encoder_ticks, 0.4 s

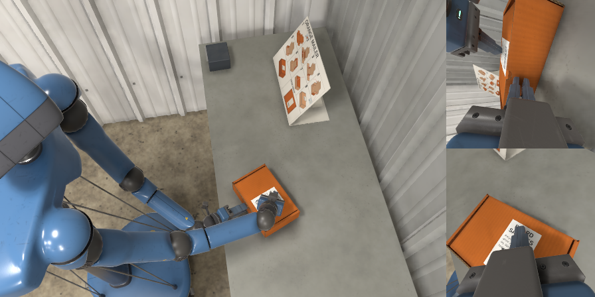R joints -5 31 55 40 -60 -64, 699 -39 878, 40 59 -70, 83 -56 1, 0. L joints -48 16 52 -81 -61 15, 564 -38 833, 91 27 -30, -29 -9 -95, 9. Torso joints 725. Base. Camera 439 -582 2404, 6 47 -88, 97 -25 -6
1993,2398,2671,2502,1369,1317,0,1498,2235,2640,1123,1359,2222,9,725,0,0,2048

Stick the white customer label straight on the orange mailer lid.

2005,2295,2828,2483,1310,1350,0,1500,2237,2638,1124,1362,2220,9,725,0,0,2048
